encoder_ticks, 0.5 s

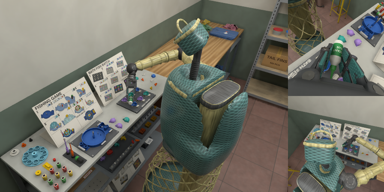R joints 82 36 90 118 -61 -66 117, 495 76 101, -49 45 -75, 69 73 0, 29. Torso joints 622. Camera -512 903 1137, 57 -55 -61, -67 -74 3
2984,2459,3068,3395,1348,1295,3384,29,622

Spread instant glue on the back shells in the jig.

2804,2490,3176,3256,1619,1255,3145,0,622
